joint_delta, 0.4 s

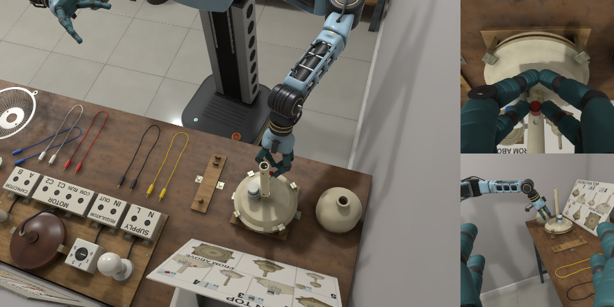R joints 16 37 7 124 118 -74 57, 399 -123 1158, 10 99 -7, 99 -11 -13, 112, tips 19 -66 131, 19 66 131, -19 66 131, -19 -66 131. L joints 51 88 -58 99 80 -61 -70, 495 495 922, 39 5 -92, -13 99 0, 0, tips 19 8 131, 19 -5 131, -19 -15 131, -19 12 131. Torso joints 683. Base. Camera 883 671 1852, -36 -29 -89, -47 88 -10

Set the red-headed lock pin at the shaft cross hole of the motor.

L505475506472492494489500t500498499i500504498m500505498r500496498
